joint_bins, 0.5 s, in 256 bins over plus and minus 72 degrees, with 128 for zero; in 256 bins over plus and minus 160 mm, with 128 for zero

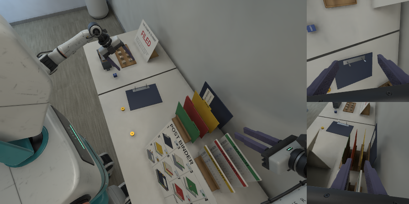R joints 78 42 -38 41 -81 103 -74, 605 -332 335, 17 73 -67, 97 -24 -2, 34. L joints 41 58 -25 86 -103 84 -99, 551 391 183, 33 -30 -89, 87 -28 42, 102. Torso joints 389. Base. Camera 233 -268 887, 33 40 -86, 76 -65 -1

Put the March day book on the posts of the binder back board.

137 128 109 108 104 127 107 67 127 129 129 129 129 127 128 204 128 128 128 128
